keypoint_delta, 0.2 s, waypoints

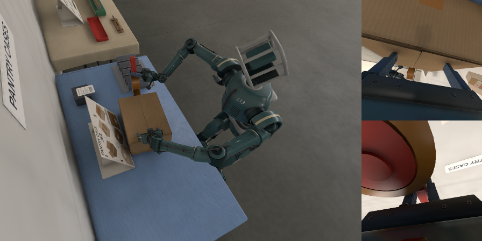R -212 970 1058, -92 -33 -22, 31 -23 -92, 22. L -76 1075 676, -27 65 71, -93 1 -36, 110. Base. Camera 1240, 9 81 58, 99 -11 0

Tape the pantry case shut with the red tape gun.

R500495496505495480492505520 L500508500505506500505501499 B500500500
